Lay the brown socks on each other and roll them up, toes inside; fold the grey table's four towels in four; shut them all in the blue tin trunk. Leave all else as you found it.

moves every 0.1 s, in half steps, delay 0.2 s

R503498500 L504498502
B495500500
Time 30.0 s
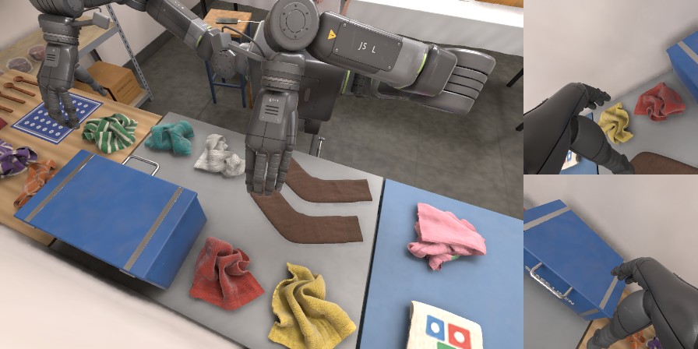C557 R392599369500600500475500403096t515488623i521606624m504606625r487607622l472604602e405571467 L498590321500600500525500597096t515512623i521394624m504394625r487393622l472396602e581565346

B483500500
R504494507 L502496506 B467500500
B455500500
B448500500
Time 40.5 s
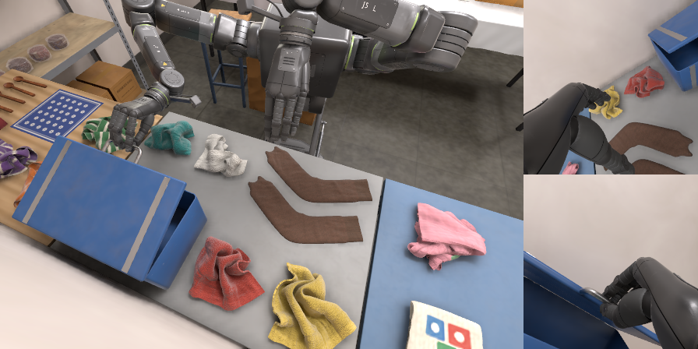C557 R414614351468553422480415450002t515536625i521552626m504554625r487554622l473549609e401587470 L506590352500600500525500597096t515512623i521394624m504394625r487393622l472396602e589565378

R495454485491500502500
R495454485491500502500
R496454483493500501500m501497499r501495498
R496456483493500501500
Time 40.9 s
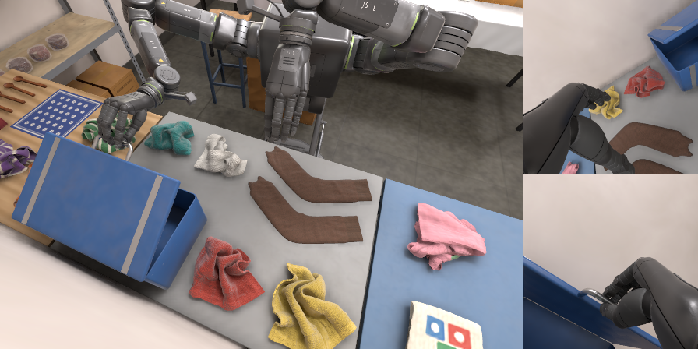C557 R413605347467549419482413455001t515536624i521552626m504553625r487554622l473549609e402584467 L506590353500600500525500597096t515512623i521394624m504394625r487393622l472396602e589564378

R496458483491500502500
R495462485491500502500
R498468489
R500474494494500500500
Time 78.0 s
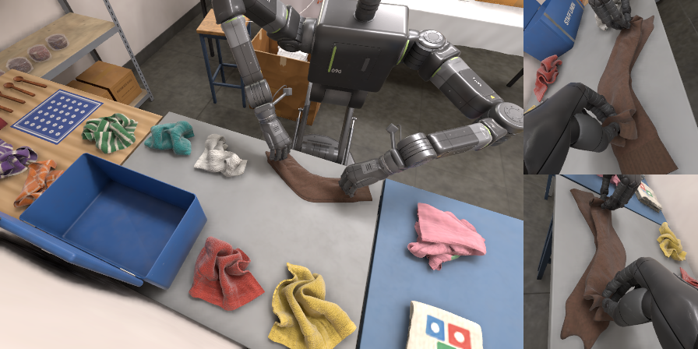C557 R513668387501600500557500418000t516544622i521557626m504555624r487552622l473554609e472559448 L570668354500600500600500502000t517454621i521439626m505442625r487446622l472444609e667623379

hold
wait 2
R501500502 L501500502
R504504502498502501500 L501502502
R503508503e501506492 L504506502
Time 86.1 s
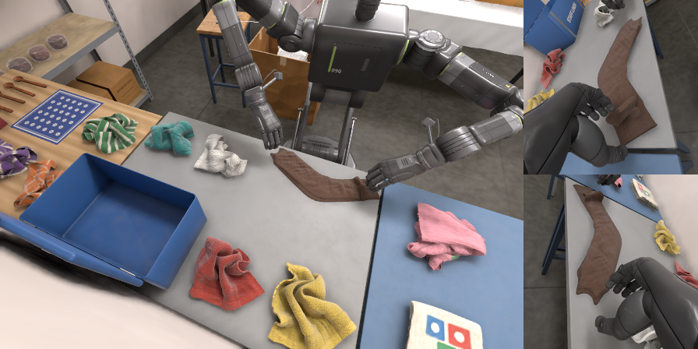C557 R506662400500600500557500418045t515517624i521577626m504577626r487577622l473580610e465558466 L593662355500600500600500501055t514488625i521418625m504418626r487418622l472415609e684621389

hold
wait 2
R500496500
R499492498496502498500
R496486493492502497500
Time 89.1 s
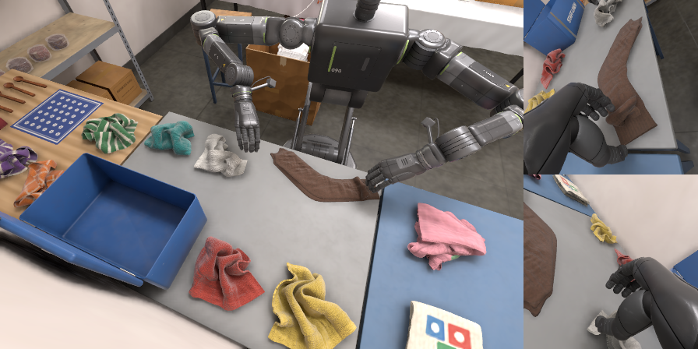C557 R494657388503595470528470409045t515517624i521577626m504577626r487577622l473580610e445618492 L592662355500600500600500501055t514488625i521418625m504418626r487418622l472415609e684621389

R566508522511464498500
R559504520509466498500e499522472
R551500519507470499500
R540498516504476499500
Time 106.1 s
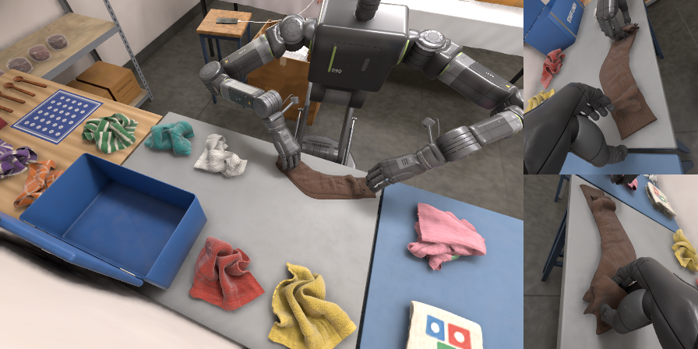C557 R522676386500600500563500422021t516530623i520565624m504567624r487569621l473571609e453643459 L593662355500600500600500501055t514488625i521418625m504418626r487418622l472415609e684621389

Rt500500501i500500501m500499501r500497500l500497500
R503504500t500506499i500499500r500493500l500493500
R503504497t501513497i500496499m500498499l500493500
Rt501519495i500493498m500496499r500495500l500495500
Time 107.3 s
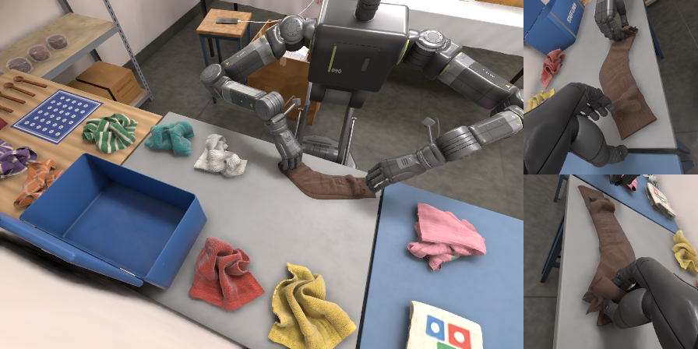C557 R523676384500600500563500422001t516543621i521559624m504560624r487558622l473560609e454645457 L593662355500600500600500501055t514488625i521418625m504418626r487418622l472415609e684621389

hold
R500502503i499488496m500494499r500499500l500499500
hold
Rt502518492i499487496r500499500
Rt502519492m501494498r500499500l500499500
hold
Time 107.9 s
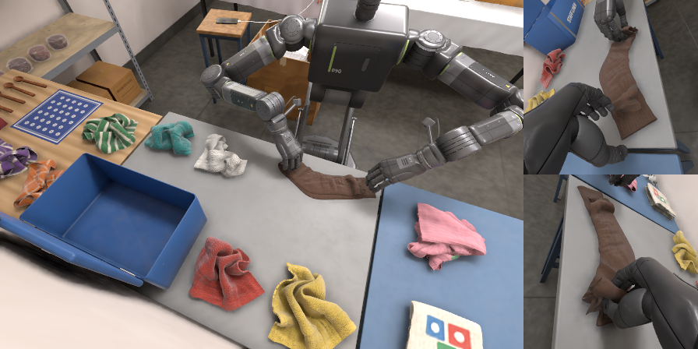C557 R524676384500600500563500422000t516543622i521558625m504559625r487556622l473558609e454645456 L593662355500600500600500501055t514488625i521418625m504418626r487418622l472415609e684621389

Rt502520491i499486495m501493498r500498500l500498500
hold
Rm500493497r500498500
Rt502521490i500485494m500493497l500499500
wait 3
R500502503501500502500
R500498503503500503500
R501494502505500503500
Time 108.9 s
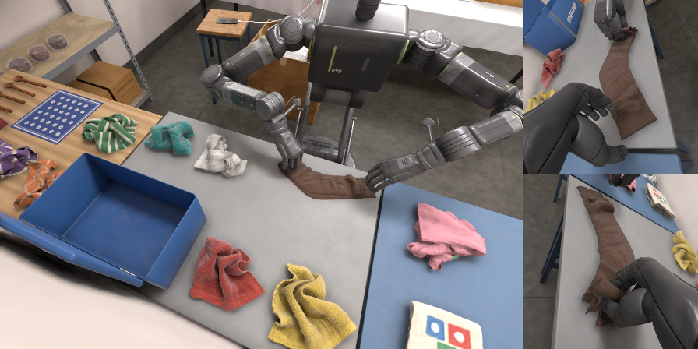C557 R523676384500600500563500422000t516543622i521558625m504558625r487554622l473555609e454645456 L593662355500600500600500501055t514488625i521418625m504418626r487418622l472415609e684621389

R503490500507500505500
R503484500508500506500
R503480497509500508500
R503480497509500508500
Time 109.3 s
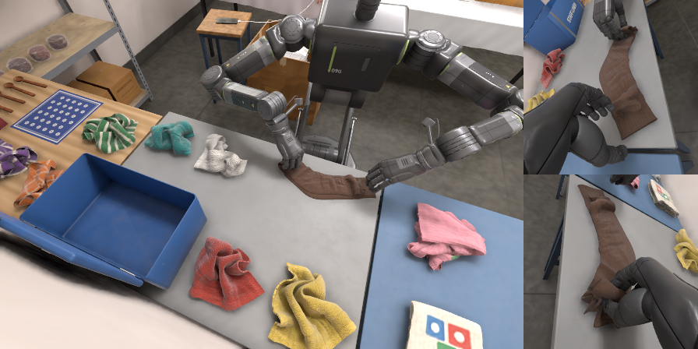C557 R524675384497600503563505422000t516543622i521559625m504558625r487554622l473555609e455644454 L593662355500600500600500501055t514488625i521418625m504418626r487418622l472415609e684621389

R503480497509500508500
R503480500509500508500
R502484499508500506500t502521490
R502488499
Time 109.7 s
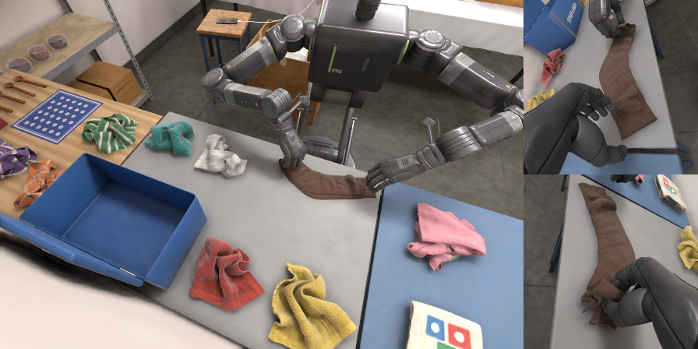C557 R524671383492599510562513423000t516543622i521559625m504558625r487553622l473555609e457643447 L593662355500600500600500501055t514488625i521418625m504418626r487418622l472415609e685621389

R501492502503500503500
R501494502
hold
hold
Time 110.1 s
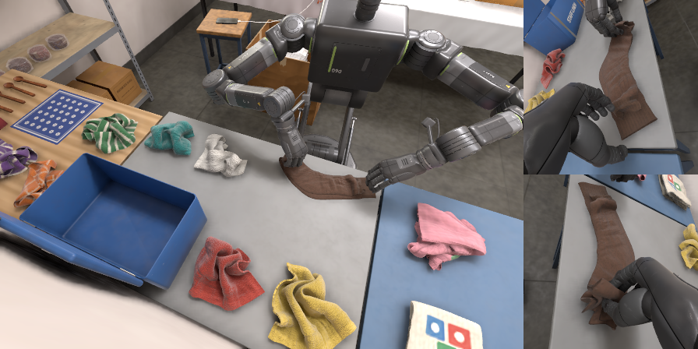C557 R524669383489598513562517423000t516544622i521559625m504558625r487553622l473555609e458641444 L593662355500600500600500501055t514488625i521418625m504418626r487418622l472415609e685621389

hold
R501498502503500503500
R502498499507500505500
R505498496509500508500
R506498495515500511500
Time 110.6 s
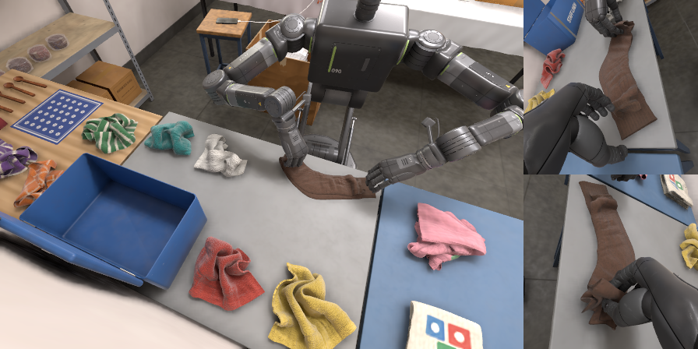C557 R524669383487598516561520424000t516544622i521559625m504558625r487553622l473555609e459641442 L593662355500600500600500501055t514488625i521418625m504418626r487418622l472415609e685621389

R508496493517500514500
R506496492519500516500
R506496492519498516500
R506496492519498516500r500499500l500499500
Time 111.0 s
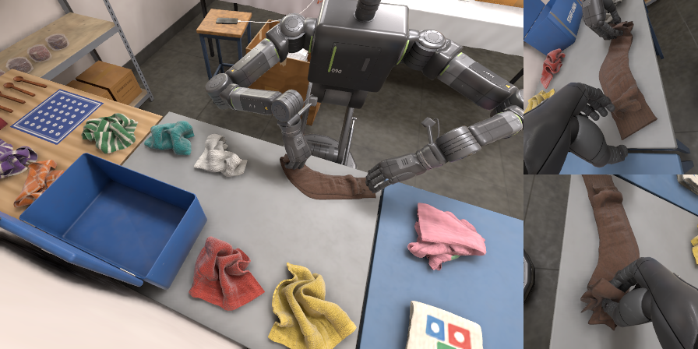C557 R525669382479594526559534427000t516544622i521559625m504557625r487553622l473555609e464639433 L593662355500600500600500501055t514488625i521418625m504418626r487418622l472415609e685621389

R506498492519500516500
R508500493519500516500e527472458
R508504493519500516500e523462462
R506506492519500516500m501494497e524458464
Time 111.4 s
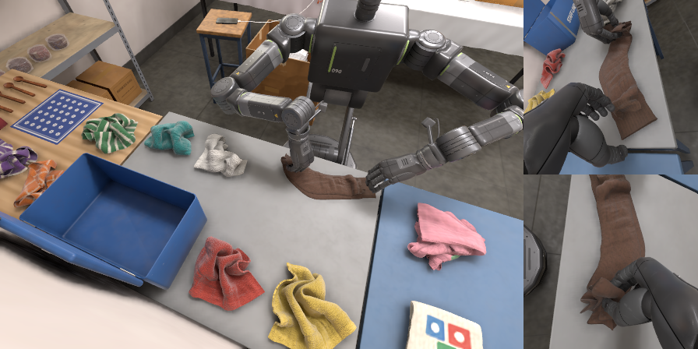C557 R526668380468587539555550433000t516545622i521559625m504557625r487553622l473555609e470636425 L593662355500600500600500501055t514488625i521418625m504418626r487418622l472415609e685621389

R508508493519500516500e527464464
R506510495519500516500e528464465
R505510493519500516500e529466467
R506508492517500514500e534466468
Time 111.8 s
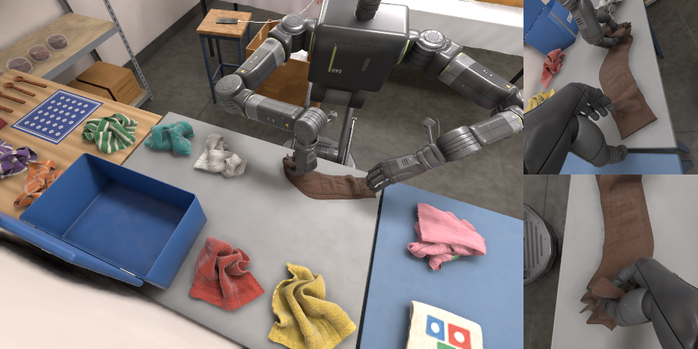C557 R527670379459576550548565441000t516545622i521558625m505557624r487553622l473554609e475628417 L593663355500600500600500501055t514488625i521418625m504418626r487418622l472415609e685621389

R508510493517500514500e535468470
R506508495516500513500e533470474
R503506497512500511500e527478479
R502504499508500506500
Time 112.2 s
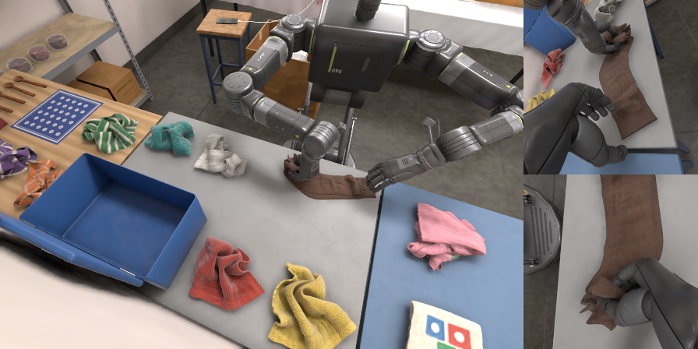C557 R528672378452565559541576450000t516545622i521558625m505557624r487553622l473554609e482621411 L593662355500600500600500501055t514488625i521418625m504418626r487418622l472415609e685621389

Re508492493
hold
hold
hold
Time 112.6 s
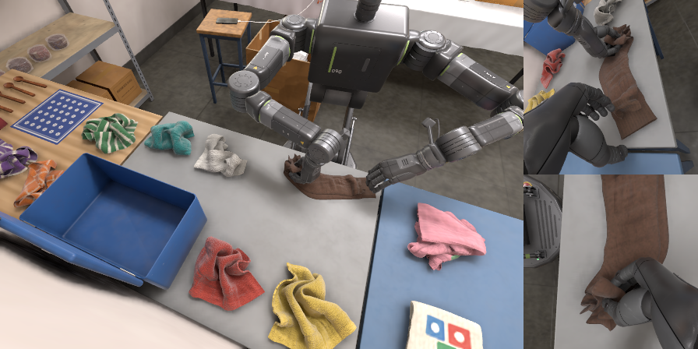C557 R529672377450561561538579453000t516545622i521558625m505557624r487553622l473554609e484619409 L593662355500600500600500501055t514488625i521418625m504418626r487418622l472415609e685621389

hold
R497496503t502519491
R495494504t501511495i499491497m500498499r500504500l499504501e500486500
R497492505t500493500i500502499m499506500r500508500l499511501e498480501
R497492505t499481502i500510500m499512501r500513500l500511500e498480501
R497494505t499479503i500511500m500512501r501509500e497490500
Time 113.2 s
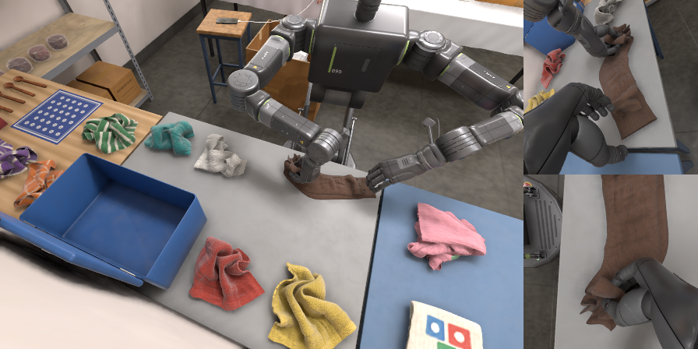C557 R528672377450561561539579452000t516544622i521559625m505557624r487553622l473555609e484618410 L593662355500600500600500501055t514488625i521418625m504418626r487418622l472415609e685621389

R495494504r500509500l500508499
R497494505t500495501l500506500
R497492505m500504500
Rm500503501
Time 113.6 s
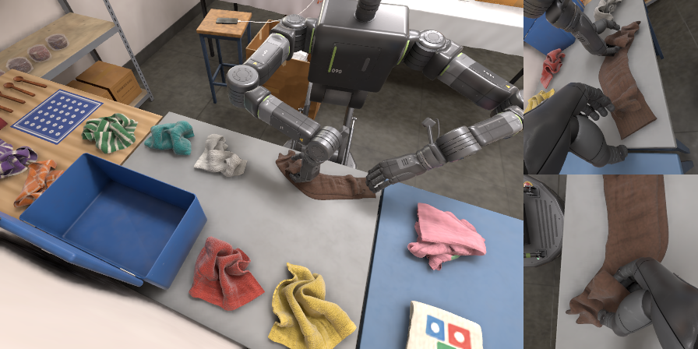C557 R528671378450561561539579452029t515525624i521569625m504568625r488566622l473568609e483615410 L593663355500600500600500501055t514488625i521418625m504418626r487418622l472415609e685621389

hold
hold
Ri500499500
Rm499500500
R498498504
Rm500499500
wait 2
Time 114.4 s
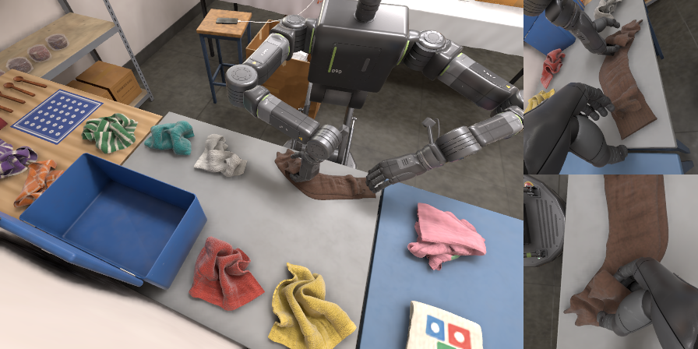C557 R527670379450561561539579452031t515524625i521569625m503571626r487570622l473572609e483615410 L593662355500600500600500501055t514488625i521418625m504418626r487418622l472415609e685621389

R500498500
R503498497
R505496493
R508496491
R509496489
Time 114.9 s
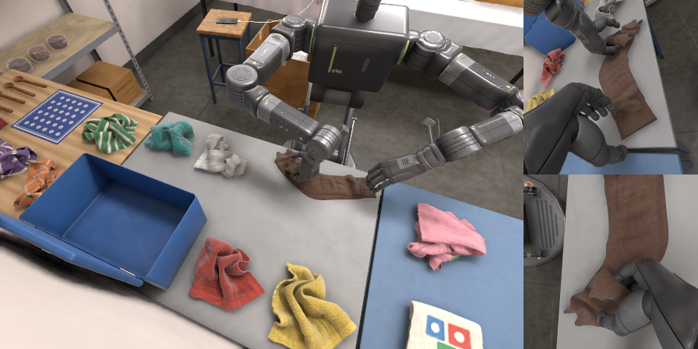C557 R528670378450561561539579452030t515524625i521569625m504570626r487570622l473572609e483615410 L593662355500600500600500501055t514488625i521418625m504418626r487418622l472415609e685621389

R511496488
R511494488
R511494488t500498500i500503501m500502500r500503500l500503500
R509492489495500497500t500492500i500509501m500508500r500508500l500508500
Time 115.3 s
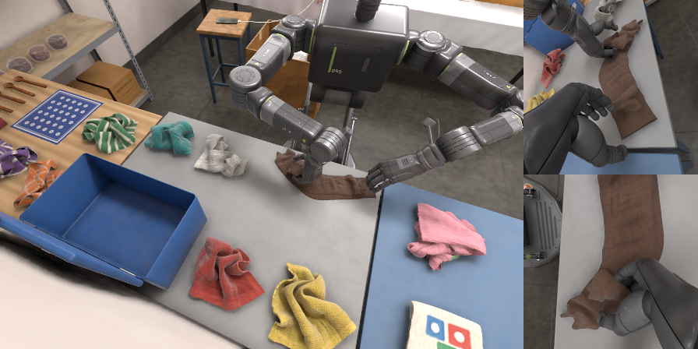C557 R530670376450561561539579452030t515524625i521569625m504570626r487570622l473572609e486615408 L593662355500600500600500501055t514488625i521418625m504418626r487418622l472415609e685621389

R508488491492500494500t500491500i500510500m500509500r500509500l500509500
R503482495485500489500
R503478497481500484500r500503500l500503500
R500476500478500484500
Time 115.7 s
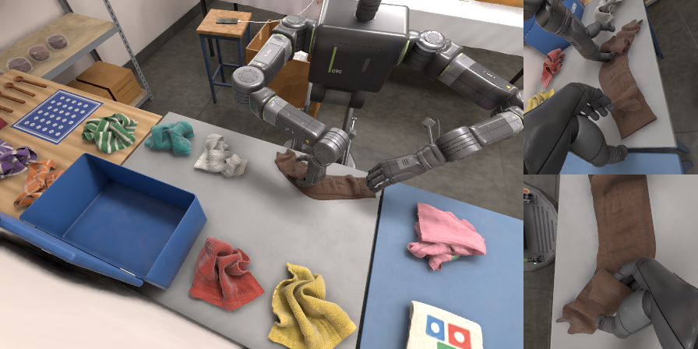C557 R532669373451564560540577450044t515518625i521577626m504576626r487577622l473579609e487614408 L593662355500600500600500501055t514488625i521418625m504418626r487418622l472415609e685621389

R500476500477500483500
R500474500476500481500
R500476500477500480500
R498480504479500481500
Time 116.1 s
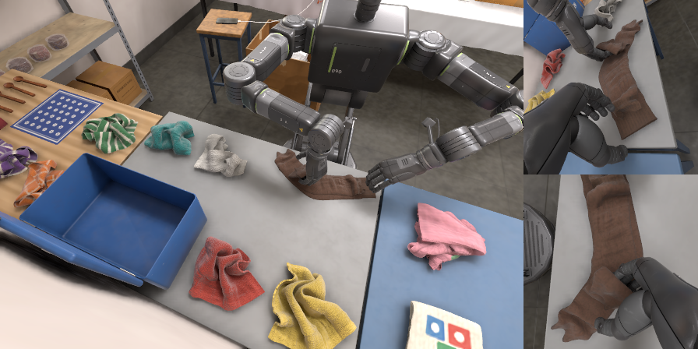C557 R533664372460578548549562439050t515515625i521580625m504579626r487580622l473582609e478613413 L593662355500600500600500501055t514488625i521418625m504418626r487418622l472415609e685621389

R495484507479500481500e459500535
R492486512477500483500
R490488513477500483500
R489494515479500481500
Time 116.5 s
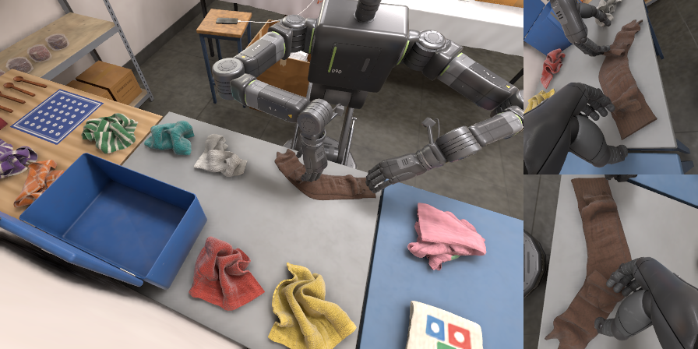C557 R533661372470588537556547432050t515515625i521580625m504579626r487580622l473582609e472613418 L593662355500600500600500502055t514488625i521418625m504418626r487418622l472415609e685621389

R488494513477500480500
R489492515476500481500
R489492515477500483500
R490492516479500481500
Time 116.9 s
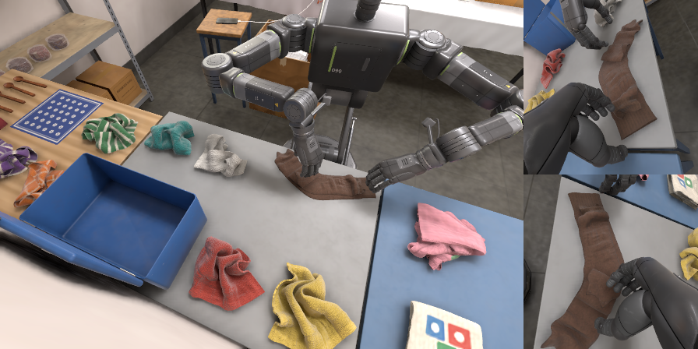C557 R532660373482596522561528426050t515515625i521580625m504579626r487580622l473582609e463615427 L593662355500600500600500501055t514488625i521418625m504418626r487418622l472415609e685621389

R489494515479500481500
R489494515476500481500
R489494515477500483500
R490494513480500483500
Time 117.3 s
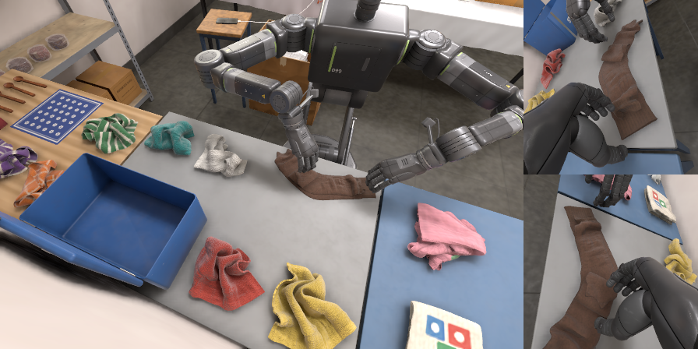C557 R530659375495600506563508423050t515515625i521580625m504579626r487580622l473582609e455619438 L593662355500600500600500501055t514488625i521418625m504418626r487418622l472415609e685620389

R492496512481500484500
R494498511484500487500
R495496507491500492500
R498496504496500495500
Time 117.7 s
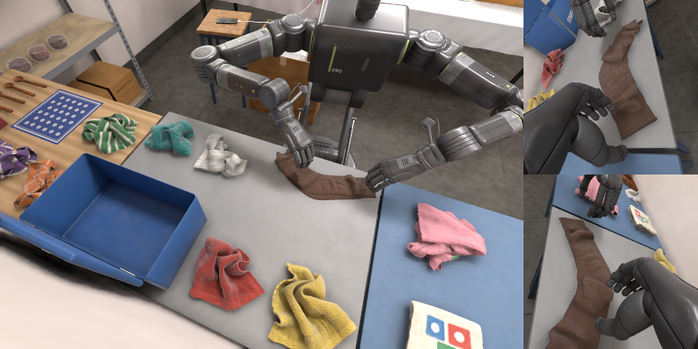C557 R528658377507599491563489423050t515515625i521580625m504579626r487580622l473582609e450622450 L593662355500600500600500501055t514488625i521418625m504418626r487418622l472415609e685620389

hold
hold
hold
hold
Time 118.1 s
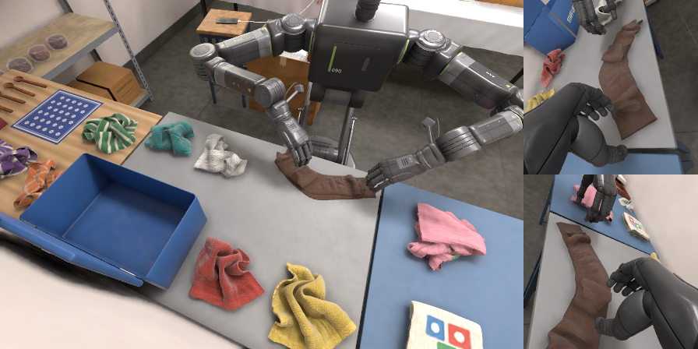C557 R528658378511599487562483424050t515515625i521580625m504579626r487580622l473582609e449623454 L593662355500600500600500501055t514488625i521418625m504418626r487418622l472415609e684621389

hold
R503498500
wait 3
R497500505497500500500t500502500i500498500m500498500r500498500l500498500
R495502510496500498500
R495508515492500494500t500501500i500498500
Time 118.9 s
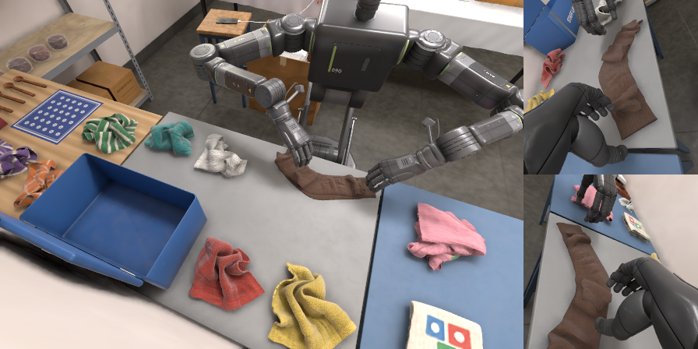C557 R528658378511599487562483424050t515515625i521580625m504579626r487580622l473582609e449623454 L593662355500600500600500501055t514488625i521418625m504418626r487418622l472415609e684620389

R491510521491500492500
R490514525489500491500
R488514529488500489500
R488516529485500489500
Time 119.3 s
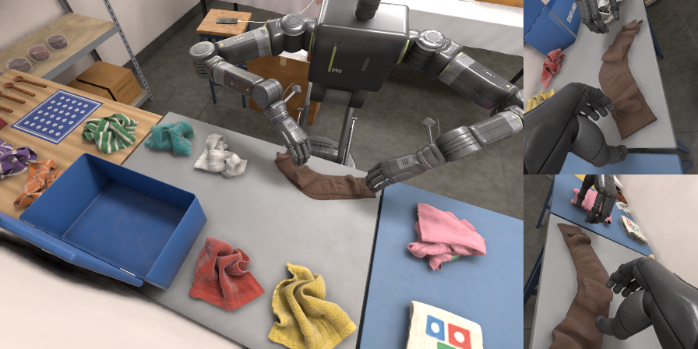C557 R527660380514597482562478424046t515516625i521578625m504577626r487578622l473580609e447624459 L593662355500600500600500501055t514488625i521418625m504418626r487418622l472415609e685621389

R488516529485500489500
R488516526488500489500
R490514522489500491500
R493510517492500494500
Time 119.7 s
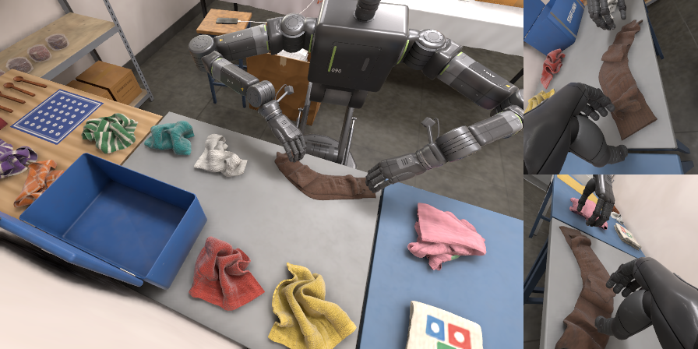C557 R525663385521594473559466427046t515516625i521578625m504577626r487578622l473580609e445624470 L593662355500600500600500501055t514488625i521418625m504418626r487418622l472415609e685621389

R496506511493500495500
hold
R500498503
hold
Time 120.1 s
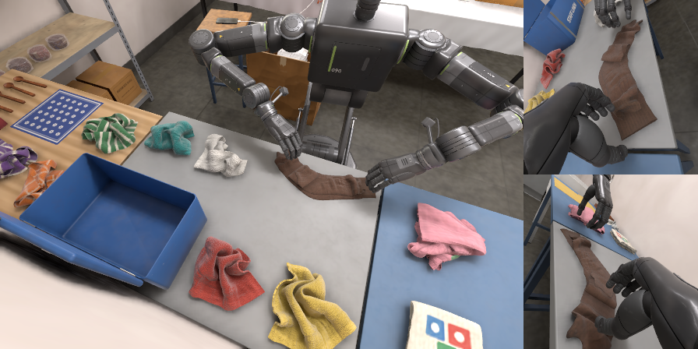C557 R523665388526591468557459429046t515516625i521578625m504577626r487578622l473580609e444623478 L592662355500600500600500501055t514488625i521418625m504418626r487418622l472415609e684621389

hold
hold
R500504503
R501510504
R500516506
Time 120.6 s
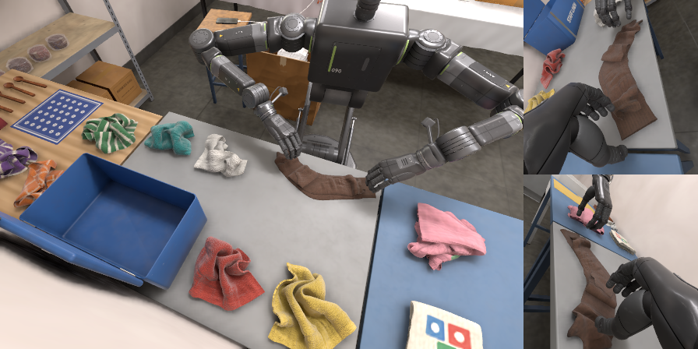C557 R523665388526591467557458430046t515516625i521578625m504577626r487578622l473580609e444623478 L592662355500600500600500501055t514488625i521418625m504418626r487418622l472415609e684621389

R500520506
R498520507
R498520507
R498516504
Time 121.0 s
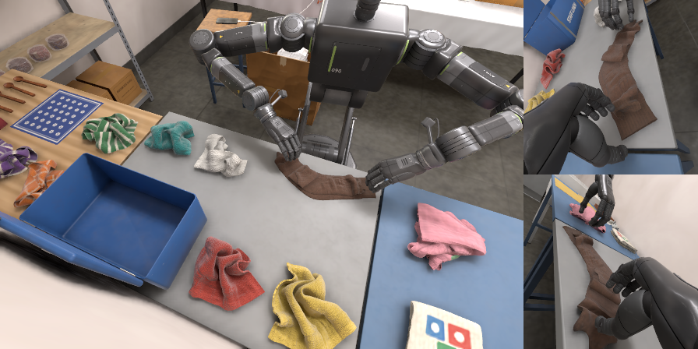C557 R523670389526591467557458430046t515516625i521578625m504577626r487578622l473580609e444624479 L592662355500600500600500501055t514488625i521418625m504418626r487418622l472415609e684621389

R498512501
R501508502
R501506502
hold
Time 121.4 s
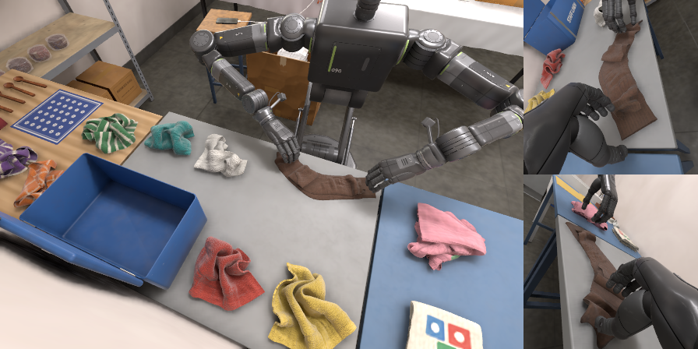C557 R522673389526591467557458430046t515516625i521578625m504577626r487578622l473580609e445625479 L592662355500600500600500501055t514488625i521418625m504418626r487418622l472415609e684621389

hold
R497500503
R494500505t501499500
R491500508
R488498510t500497500
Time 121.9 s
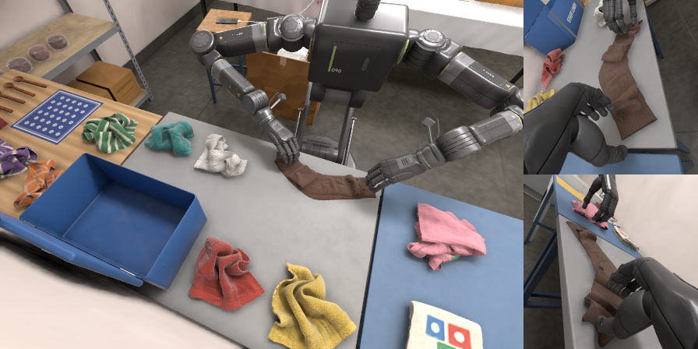C557 R522673390526591467557458430045t515518624i521578625m504577626r487578622l473580609e445625479 L593662355500600500600500501055t514488625i521418625m504418626r487418622l472415609e684621389

R486498512
R486498512
R487500509t500497500
R487498509
